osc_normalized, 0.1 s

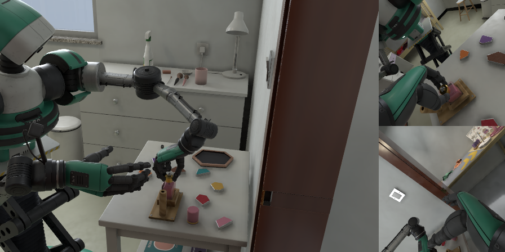R 583 -93 301, 10 99 -8, 99 -10 -5, 96, tips 15 -12 123, 21 106 124, 4 106 125, -13 107 122, -28 104 102. L 528 173 94, -1 -1 -100, 98 21 -1, 17, tips 18 -31 124, 25 -64 126, 5 -62 124, -10 -43 56, -22 -42 50. Camera 1058 -648 708, -45 79 -41, 86 51 4

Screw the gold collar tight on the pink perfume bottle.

[0.000, 0.000, 0.000, 0.000, 0.000, 0.000, -1.00, 0.000, 0.000, 0.000, 0.000, 0.000, 0.000, 0.000, 0.000, 0.000, 0.000, 0.000, 0.000, 0.000, 0.000, 0.000, 0.001, 0.003, 0.003, -0.004, 0.004, 0.060, 0.93, 0.010, 0.079, 0.028, 0.012, -0.060, 0.019, 0.000, -0.034, 0.013, 0.000, 0.000, 0.000, 0.000, 0.000, 0.000]
